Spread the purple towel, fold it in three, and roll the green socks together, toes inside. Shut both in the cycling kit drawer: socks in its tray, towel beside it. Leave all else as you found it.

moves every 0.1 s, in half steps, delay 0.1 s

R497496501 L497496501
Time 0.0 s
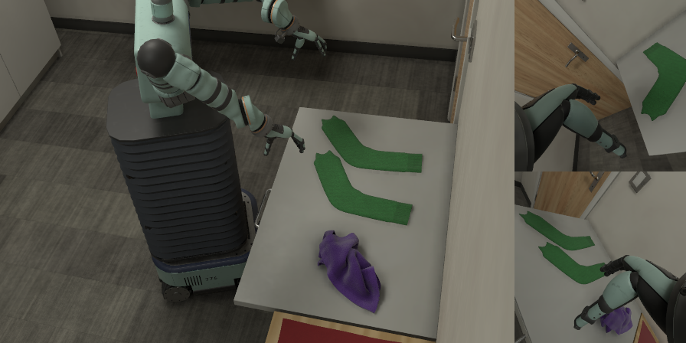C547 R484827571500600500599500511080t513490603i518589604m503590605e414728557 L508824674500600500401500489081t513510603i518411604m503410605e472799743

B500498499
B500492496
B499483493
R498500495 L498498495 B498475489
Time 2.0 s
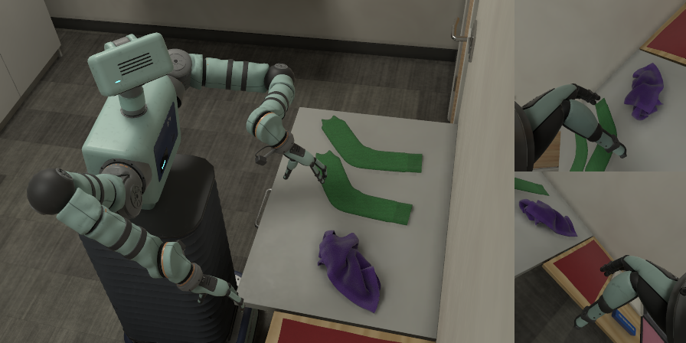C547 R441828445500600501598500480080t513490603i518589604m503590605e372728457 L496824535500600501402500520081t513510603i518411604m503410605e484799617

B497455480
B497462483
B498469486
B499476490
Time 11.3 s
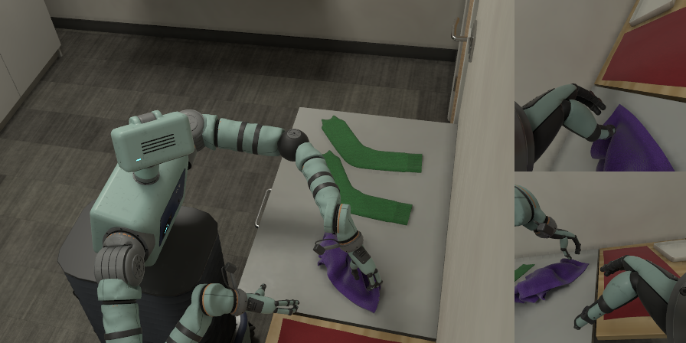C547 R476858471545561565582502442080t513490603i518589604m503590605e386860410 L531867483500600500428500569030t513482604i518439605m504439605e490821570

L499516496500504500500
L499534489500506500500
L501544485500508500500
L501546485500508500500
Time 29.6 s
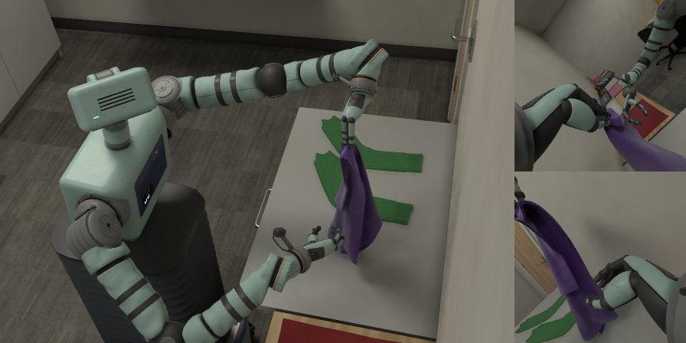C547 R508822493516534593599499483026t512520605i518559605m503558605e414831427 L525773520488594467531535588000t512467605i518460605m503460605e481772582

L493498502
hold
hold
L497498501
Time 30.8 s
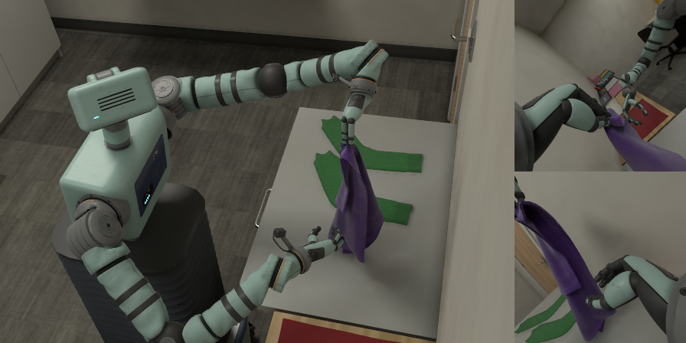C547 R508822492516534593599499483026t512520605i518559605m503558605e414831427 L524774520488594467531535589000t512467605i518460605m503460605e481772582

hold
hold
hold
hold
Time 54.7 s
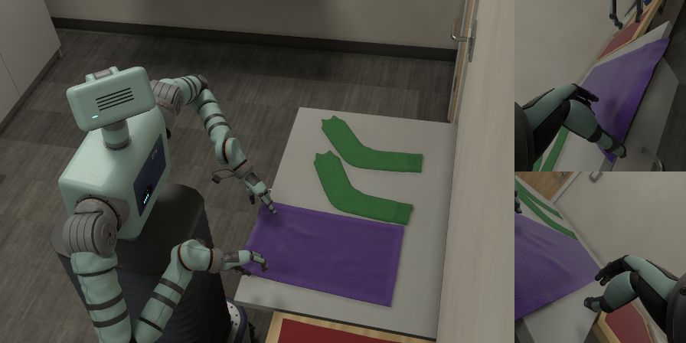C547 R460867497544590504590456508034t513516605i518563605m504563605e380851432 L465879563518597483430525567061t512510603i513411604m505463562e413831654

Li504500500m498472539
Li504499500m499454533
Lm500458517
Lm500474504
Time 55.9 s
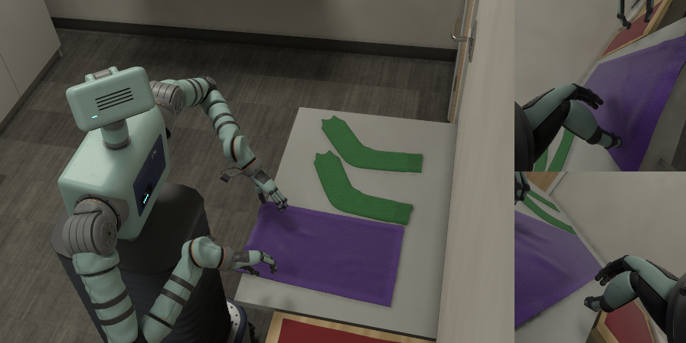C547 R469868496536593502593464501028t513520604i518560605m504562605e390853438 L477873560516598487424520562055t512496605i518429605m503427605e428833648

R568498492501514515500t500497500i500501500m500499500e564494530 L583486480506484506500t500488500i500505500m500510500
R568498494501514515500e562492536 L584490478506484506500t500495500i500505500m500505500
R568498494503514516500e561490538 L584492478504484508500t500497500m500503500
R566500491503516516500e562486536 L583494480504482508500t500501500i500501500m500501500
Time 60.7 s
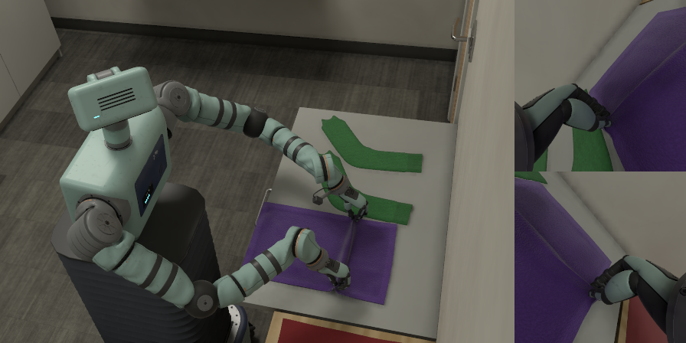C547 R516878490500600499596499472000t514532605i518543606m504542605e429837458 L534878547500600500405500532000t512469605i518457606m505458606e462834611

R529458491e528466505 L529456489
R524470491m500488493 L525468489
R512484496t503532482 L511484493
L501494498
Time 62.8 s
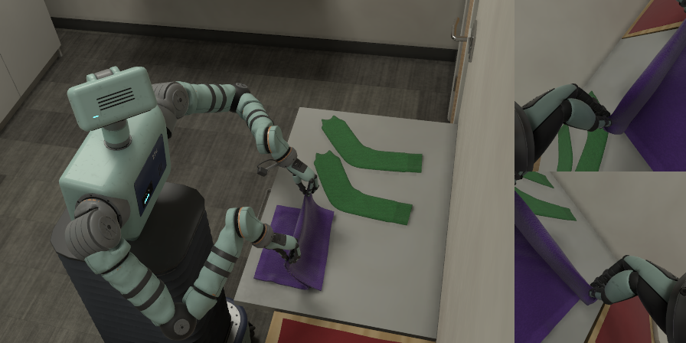C547 R481859500509600499599491492000t514532604i518543606m504541605e413848450 L497859557508600497409508542000t513469605i518457606m505457606e449830636

R428550518501496498500t503532483 L428548518498504499500
R440548515 L438548515498504499500
R449546512 L449546512
R459544509500500500500 L459544509
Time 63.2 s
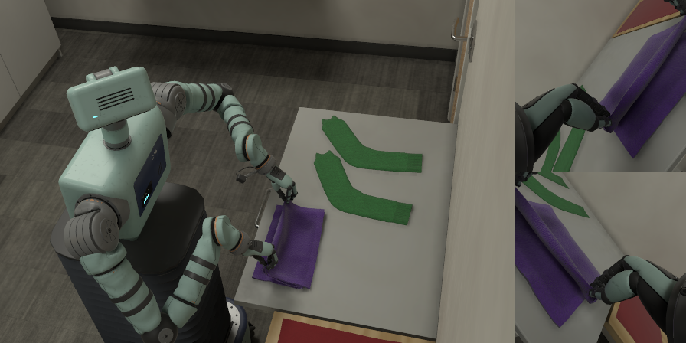C547 R465872504510599499599490494000t514532605i518543606m504541605e398855447 L481872562509599496411510544000t513469605i518457606m505457606e431835644

R466540507 L466540507
R470534507e480502491 L470534507
R482520504 L482520504
hold
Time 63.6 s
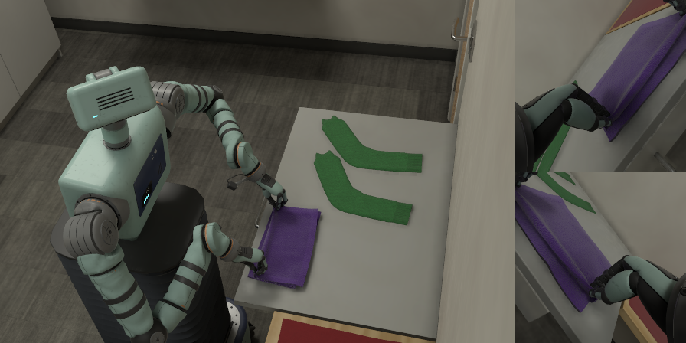C547 R460879506511599499599489494000t514532605i518543606m504541605e394856446 L475879563509599496411510544000t513469605i518457606m505458606e425837646

hold
hold
hold
hold
R498498499
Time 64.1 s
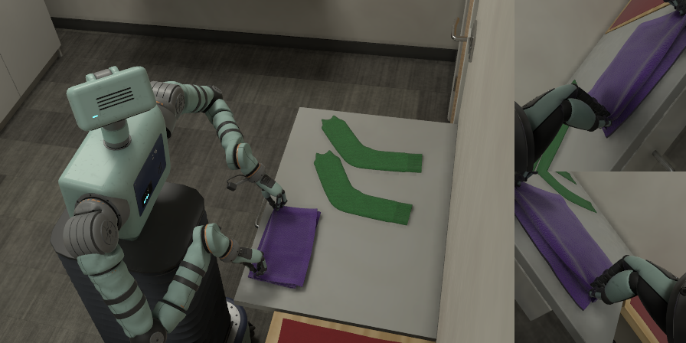C547 R460880506510599499599490494000t514532605i518543606m504541605e393856445 L475880563509599496411510544000t513469605i518457606m505458606e425838646

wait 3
Rt502522490i498486493m500496497 Lt503475488i499514493m499505496
Rt500501498i500504499m499510500 Lt501497497i500495500m499491499
Rt499486500i499516499m500516500 Lt501513500i501484500m499481501
Rt499483500i498517500m500520500 Lt501516499i502483500m500483500
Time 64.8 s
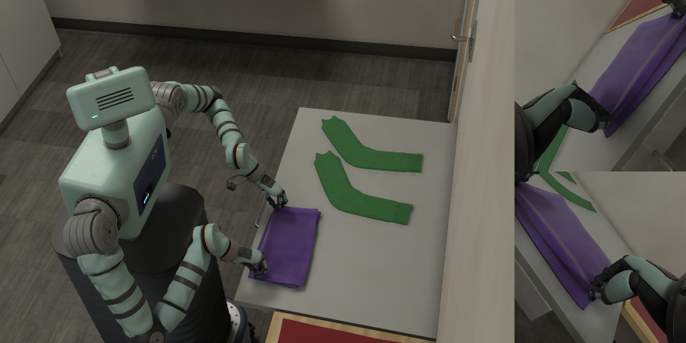C547 R460880506510599499599490494001t514532604i519547606m503546605e393856445 L475880563509599496411510544002t512468604i516454606m504453605e425838646

Rt499484500i499515499m500514500 Lt500516500i501485499m500488500
Rt500493500i500506500m500506500 Lt500507499i500493499m500496499
Rt500499500 Lt500502500i500498500
R498496499501500498500 L498494499501500498500
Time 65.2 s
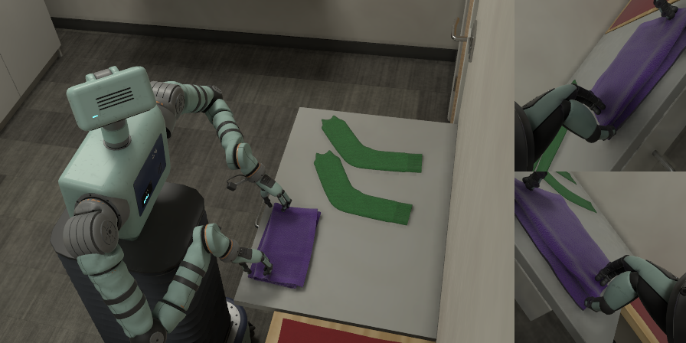C547 R460880506510599499599490494033t513516604i518562605m503562605e393856445 L475880563509599496411510544033t513484604i518438605m504438605e425838646

R498484499499500491500 L498482499497500490500i500501500
R499468497498500482500 L498468499491500484500t500499500
R508450496499500478500 L507450498490500480500
R519438494499500478500 L519438494492500480500
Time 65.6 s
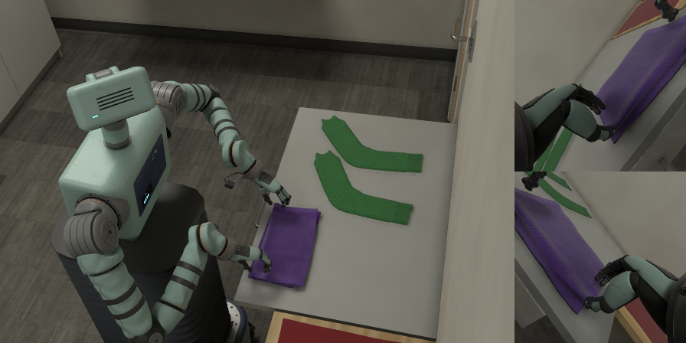C547 R460875505519598498598481494032t513517604i518562605m503562605e393856445 L475875563517598491412519544032t513483604i518439605m504438605e422837647

R530438491499500483500e528488493 L530438491493500485500
R533448490499500489500e532486494 L535448491494500492500
R522468493 L522470493
L505488498501500498500
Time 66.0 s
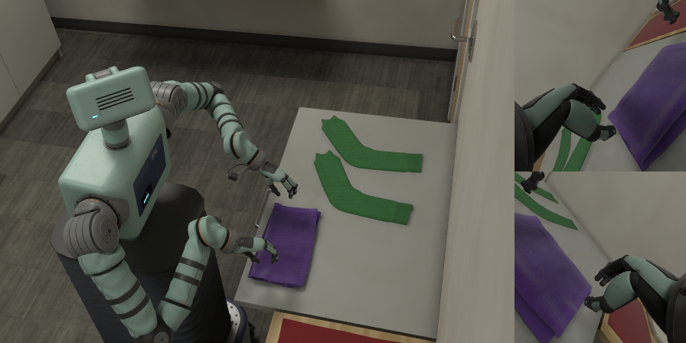C547 R468863503529596498595470494032t513517604i518562605m503562605e398853444 L483863561526596487414529542032t513483604i518439605m504438605e427835647

hold
hold
hold
hold
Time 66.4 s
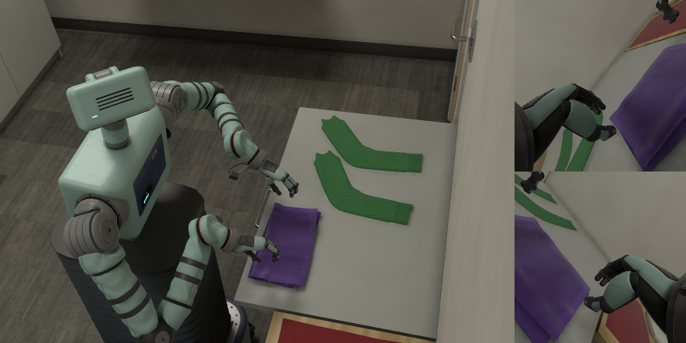C547 R467863504530595498595470494032t513517604i518562605m503562605e398853444 L482863561527596487414530543032t513483604i518439605m504438605e427835647

hold
L499498497
hold
hold
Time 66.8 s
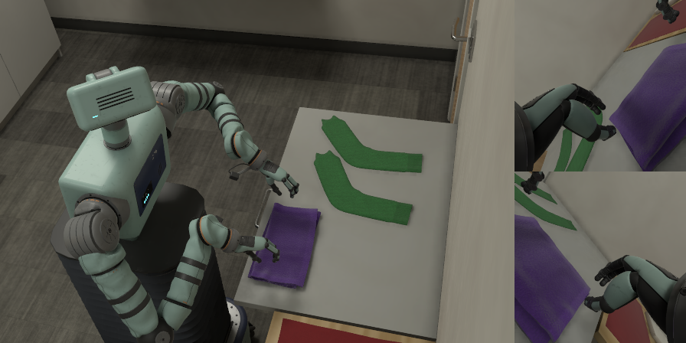C547 R468863503530595498595470494032t513517604i518562605m503562605e398853444 L483863561527596487414529543032t513483604i518439605m504438605e427835647

hold
B500504500
B501511501
B501519502
B502526503
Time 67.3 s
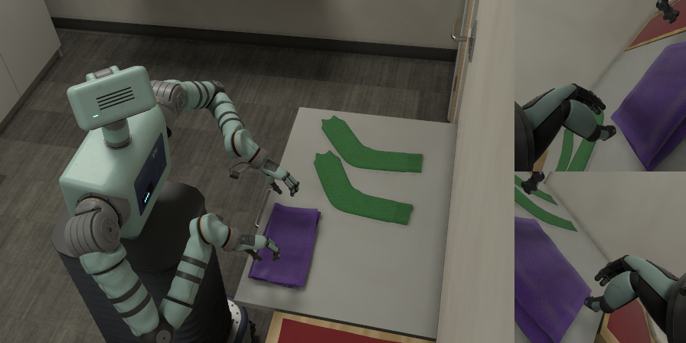C547 R469863507530595498595470495032t513517604i518562605m503562605e400853448 L484863565527596488414529542032t513483604i518439605m504438605e428835651

B503534504
B503541505
B503546505
B503552505
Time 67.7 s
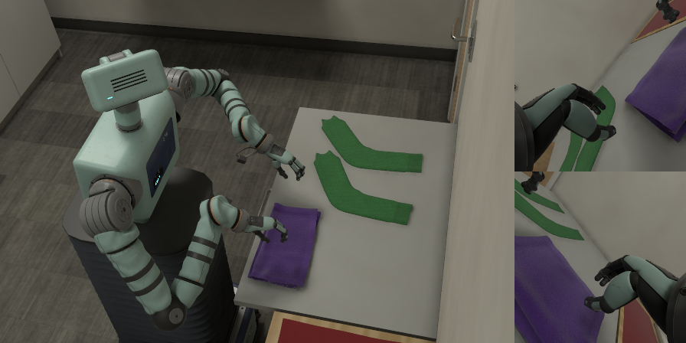C547 R475863523530595498595470496032t513517604i518562605m503562605e405853460 L489863580527596488414529541032t513483604i518439605m504438605e431835663

B504557506
B504561507
B504564507
B504567507
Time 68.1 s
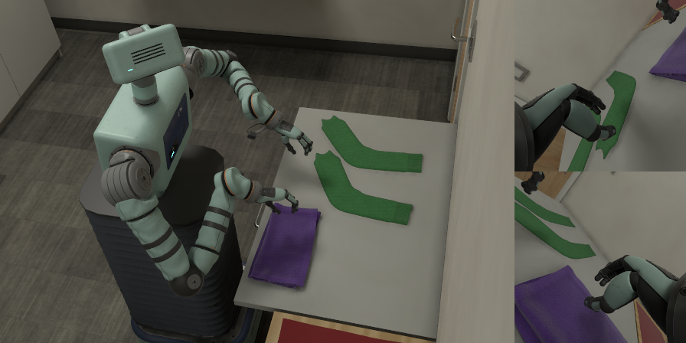C547 R483863549530595499595470498032t513517604i518562605m503562605e415853484 L497863607527596488413529540032t513483604i518439605m504438605e437835688

B504568508
B504569508
B505569507
B505569507
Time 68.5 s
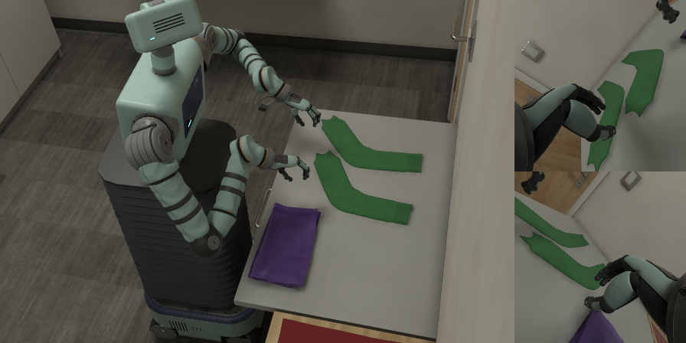C547 R493863581530595499595470500032t513517604i518562605m503562605e426853514 L505863639527596489412529538032t513483604i518439605m504438605e443835718

B504567508
B504563507
L496496499 B504559506
B504555506
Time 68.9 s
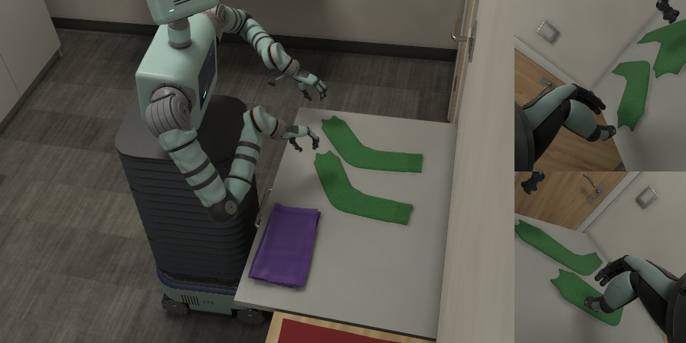C547 R503863615530595500595470502032t513517604i518562605m503562605e439853549 L513863673527596489411529535032t513483604i518439605m504438605e450835754

B503550506
B503544505
B503538504
B502531503
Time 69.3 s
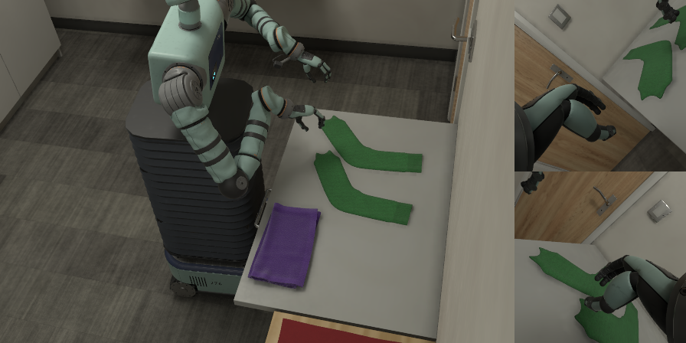C547 R508863634530595500595470504032t513517604i518562605m503562605e444853565 L518863693528596490411529534032t513483604i518439605m504438605e453835770

B501524503
B501516502
B501508501
hold
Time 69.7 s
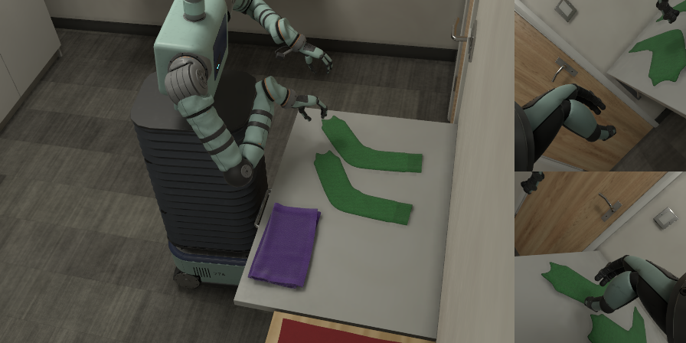C547 R510863644530595501595470504032t513517604i518562605m503562605e448853576 L520863703528596490411530533032t513483604i518439605m504438605e455835781

hold
hold
hold
hold
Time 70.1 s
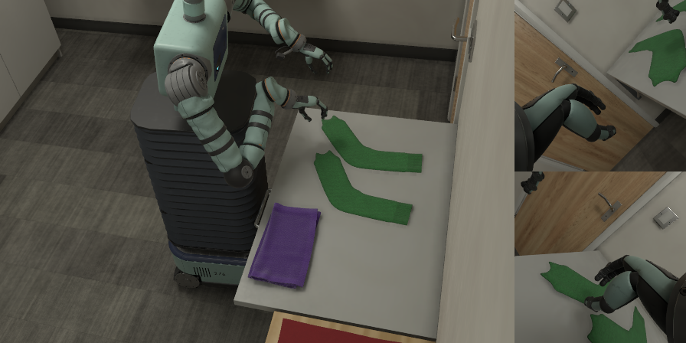C547 R510863643530595501595470504032t513517604i518562605m503562605e448853577 L520863702528596490410529533032t513483604i518439605m504438605e455835782

R513496479499502502500t500502500i500498500 L499496478502508501500t500498500i500501500
R533496452501506504500t500507499i500495499m500498500 L498494451503516503500t501489498i500506499m500503499
R550494426502510507500t500502500i500498500m500499500 L498494425506522506500t500498500i500501500m499500500
R563492409501512509500t500499500i500501500e516462448 L497492408506528506500t501490498i500507499m500504500
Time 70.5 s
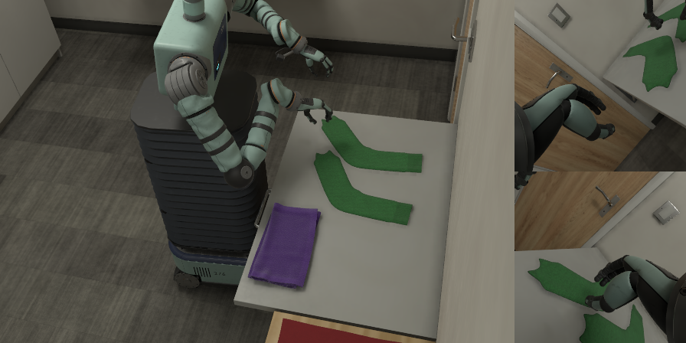C547 R517862634526596500596474500026t513521604i518559605m503561605e449850571 L520863693524596490414526543024t513477603i518442605m504440604e463838776

R569492403501512509500e519454445 L498490402506532506500t500504501i500498501m500501501
R569492403501514509500e516456453 L496490401506532506500
R567492402501514509500e516458459 L496490401506532506500t499506501
R567490402501514509500e518458466 L496490401506532506500i500499500
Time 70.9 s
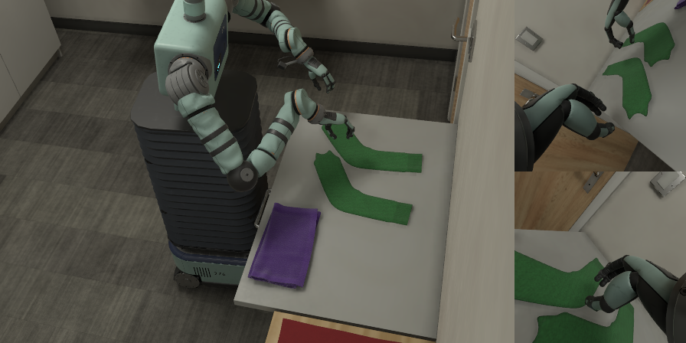C547 R533862612519598499598481490029t513519604i518561605m503561605e453840561 L519861671517598491426519564027t513480604i518440606m504441605e479842760

R568490405501514509500e522460474 L498492402506532506500
R568490405502512507500 L498492402508532509500
R569492403502512507500 L498490402508532509500
R569492403501514509500 L498490402506532506500
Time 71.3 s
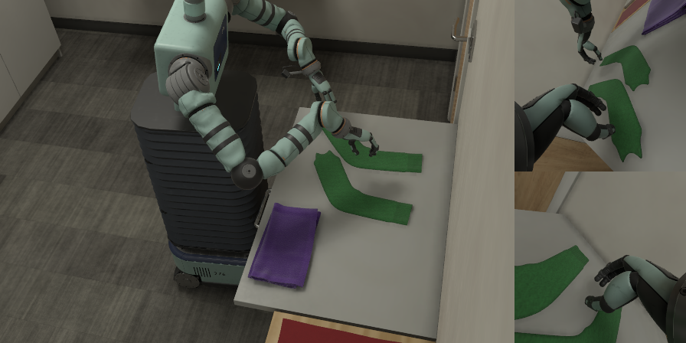C547 R547861593513599499597487482029t513519604i518561605m503561605e457833557 L519860651510599493441512580028t513481604i518440605m504441605e490840746

R568490405501514509500 L496492401504532506500
R568490407499512508500 L497492404504532508500
R568492407499512508500 L497490404506532508500
R565492410499512508500 L497490408506530506500
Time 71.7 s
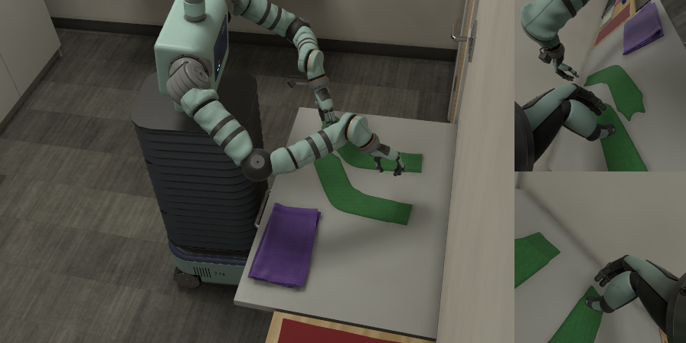C547 R562859572505600500596495472029t513519604i518561605m503561605e465825557 L518859629504600497462504592028t513481604i518440605m504441605e500834727

R552494427500510506500 L498492425504524506500
R538494450499508504500 L499494447501518504500
R519494477 L499494472499510502500
R503496499
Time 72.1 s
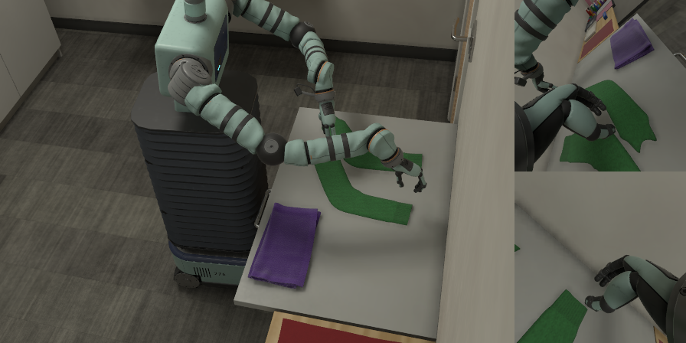C547 R573859556500600501594500465029t513519604i518561605m503561605e476816563 L518859614500600500478500598028t513481604i518440605m504441605e504828710

L497496503
hold
hold
hold
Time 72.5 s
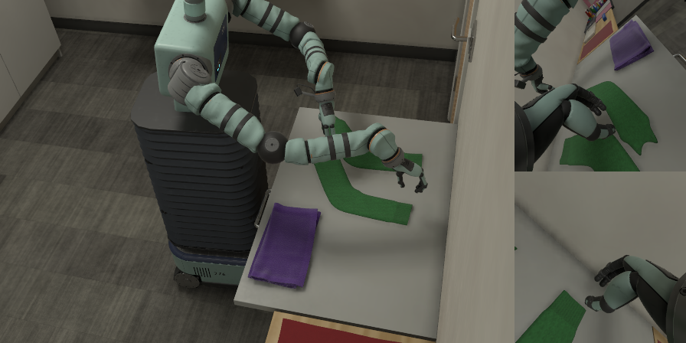C547 R573859557500600500594500465029t513519604i518561605m503561605e476816563 L518858614500600500478500598028t513481604i518440605m504441605e504827708

hold
R498496506 L500496506
hold
hold
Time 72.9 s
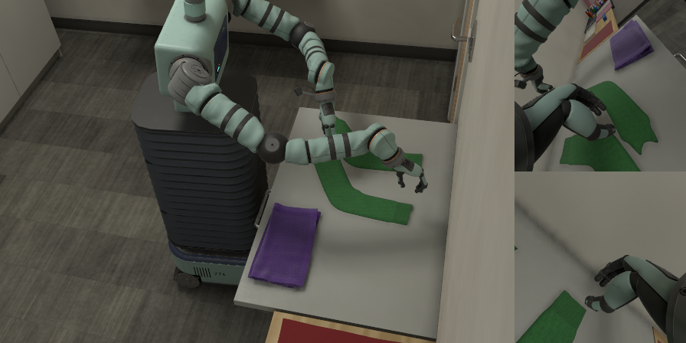C547 R573859557500600500594500465029t513519604i518561605m503561605e477816564 L518858614500600500478500598028t513481604i518440605m504441605e504827709

hold
R497498503 L497498501
R497510503e506518508 L497510501e506506500
R497528503499500502500e508546509 L499528502e516518503
R499544504e508568507 L501542503e522532503
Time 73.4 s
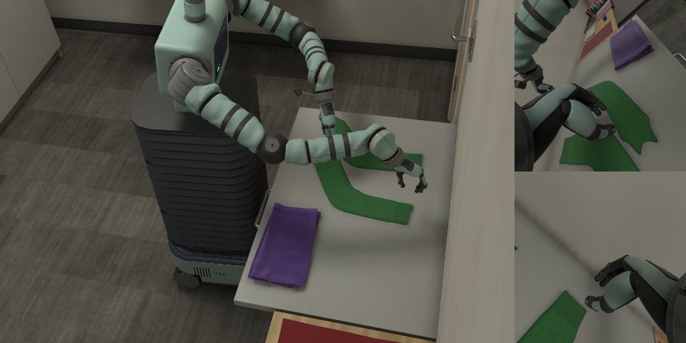C547 R573860557500600500594500465029t513519604i518561605m503561605e477817564 L518860614500600500478500598028t513481604i518440605m504441605e504828709

R501546503e506574506 L501544503499500502500e525536502
R500536500e505570504 L497538501e525534502
R496520501e506564502 L497524501e525526502
R494500504e506540506 L495504502501500498500e521506501
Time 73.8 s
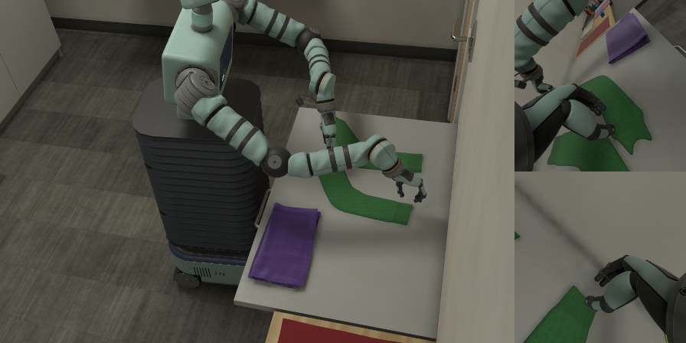C547 R573871557499600500594501465029t513519604i518561605m503561605e477833565 L518870614499600500478500598028t513481604i518440605m504441605e509835710

R497490503e506512508 Le508492501
R497490503 L497492503
hold
hold
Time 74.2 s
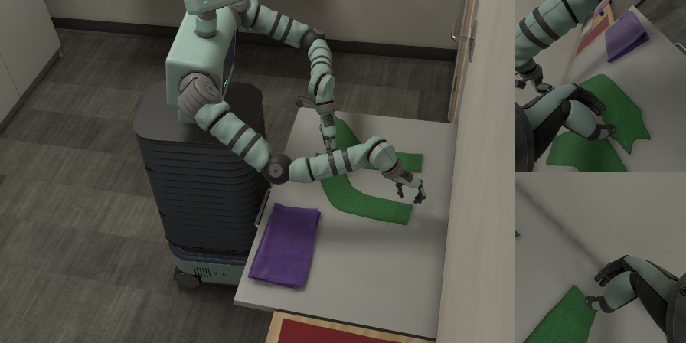C547 R573871557500600500594500465029t513519604i518561605m503561605e478839565 L518871614500600500478500598028t513481604i518440605m504441605e512835710

R499518504501502498500 L501520504498502499500
R496538505 L501538509
R494548506500502500500 L501548511500502500500
R494546506500502500500 L501550511500504500500
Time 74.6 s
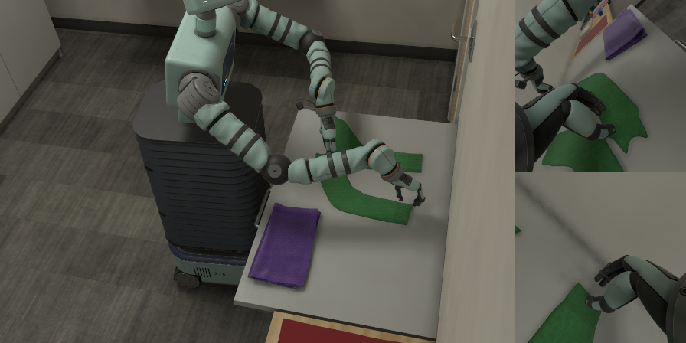C547 R573876557500600500593500464029t513519604i518561605m503561605e477840566 L518875615500600500479500598028t513481604i518440605m504441605e511838711

R495538502 L500540506
R497526503 L499526504
R497510503 L497512503
Lm500499500
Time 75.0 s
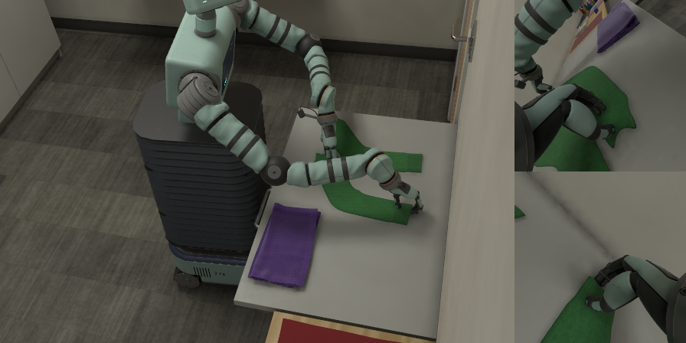C547 R573884558500600500593500463030t513518604i518561605m503561605e476843567 L518884616500600499481501598028t513481604i518441605m504441605e508843712

Rt500498501
R500506500t500500501i500497500m500498500 Lt500497500i500503500m500502500
Rt500502501i500495500m500496500 Lt500496500i500505500m500504500
Rt500503500m500496500 Lt500496500
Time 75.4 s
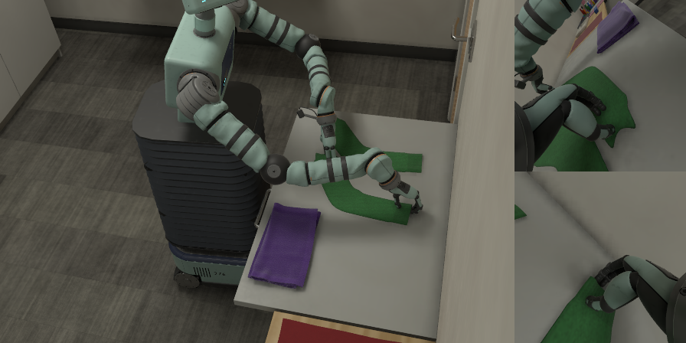C547 R572884558500600500593500463028t512519604i518560605m503560605e477842568 L518884616500600499481501598027t512481604i517441605m504441605e508843712

Rt500504500i500495500m500496500 Lt500496500i500505500m500504500
Ri500495500m500495500 Lt500496500i500505500m500504500
Rt501504500i500495500 Li500505500m500504500
Rt501499500i500495500m500495500 Lt500496500i500505500m500504500
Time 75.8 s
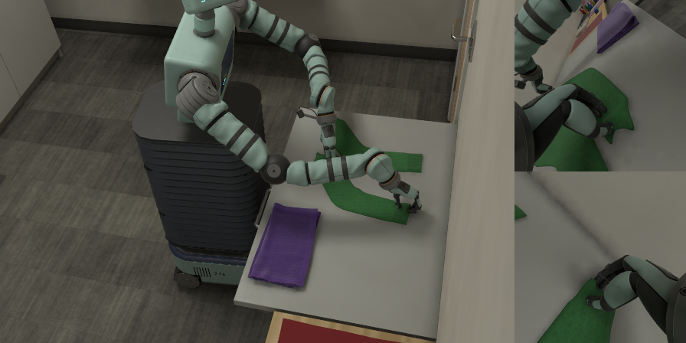C547 R572884558500600500593500463022t512520604i518554605m504555605e477842568 L518884616500600499481501598018t512476604i517446605m504446605e508843712

Ri500495500m500495500 Lt500496500i500505500m500504500
Ri500495500m500495500 Lt500496500i500505500m500504500
Ri500494500m500495500 Lt500496500i500506500m500504500
Ri500494500m500495500 Lt500496500i500506500m500504501
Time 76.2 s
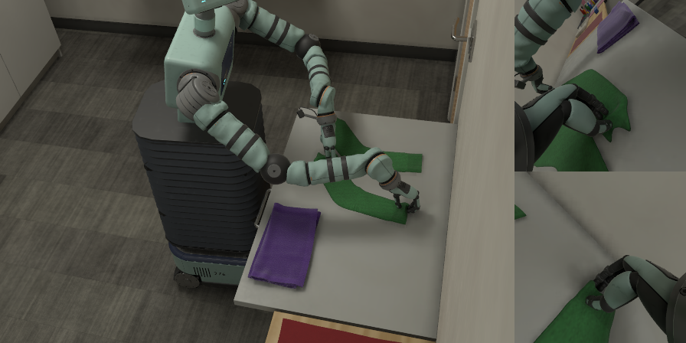C547 R572884558500600500593500463016t512520604i518547606m504548605e477842568 L518884616500600499481501598007t512472604i517452606m504452605e508843712

Ri500494499m500495500 Lt500496500i500506499m500504500
Ri500493498m500495500 Lt500495500i500505499m500505500
Rm500495500 Lt501495500i500501499m500505500
Rm500495500 Lt501494499m500505500
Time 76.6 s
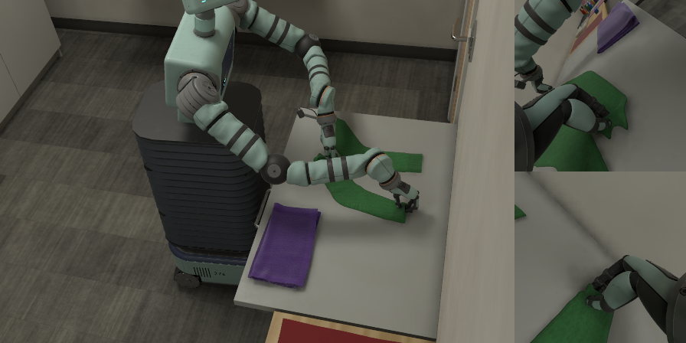C547 R572884558500600500593500463010t512520604i518541605m503543605e477842568 L518884616500600499481501598000t512469605i518456606m504456605e508843712

Rt501512498i499495498m500497498 Lt501497499i500502499m500502500
Rt503525493i498488494m501493495 Lt502485495i499510497m500504498
Rt504534486i497482489m501490493 Lt503474488i498518492m501507495
R499502502m500491495 L501502503t505467482i498523489m501510494
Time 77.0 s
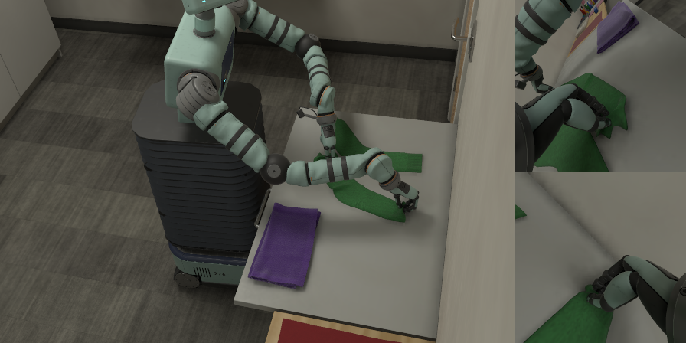C547 R572884558500600500593500463001t513524604i518537604m504538604e477842568 L518884616500600499481501598000t512468605i517456606m503459605e508843712

R500480506t504529487 L503478503t505467482i498522488
R498452512499500497500t504529487 L505452504
R497434516i497481489m500491496 L503436503m501510494
R495436515t505529487 L501438504500498500500
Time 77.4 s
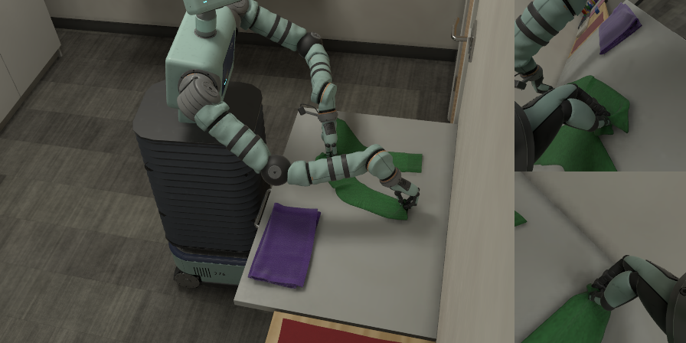C547 R573880559500600500593500463000t512527603i517537604m504537603e476842567 L519879616500600500481500598000t512466604i518458605m503459605e510840713

R494458511t505530486 L500460506
Rt505531486
R499498502501500498500m501491494
hold
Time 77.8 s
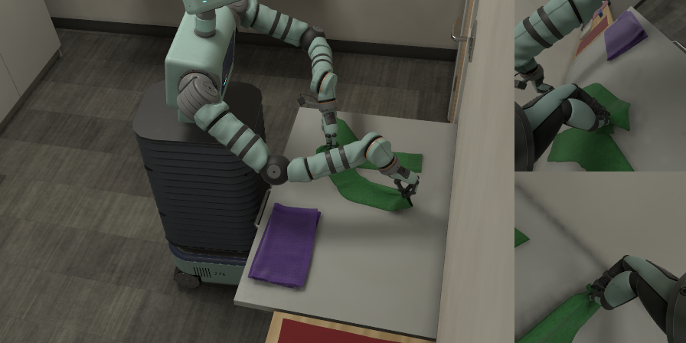C547 R572871561501600500593499463000t512527604i518537604m504536604e477841566 L520871617500600500480500598000t512466604i518458605m505459605e512836713

L497498501
hold
hold
hold
